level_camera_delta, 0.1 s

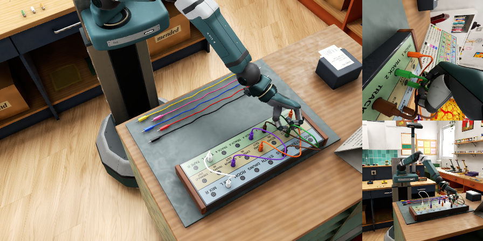R 279 1048 684, 11 67 -73, 99 0 16, 0, tips 18 35 106, 18 57 108, 6 43 74. Base. Camera 1147, -6 81 58, 100 7 0

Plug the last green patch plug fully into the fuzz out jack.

R500503500500500500500t500497500i501495499m500500500 B500500500
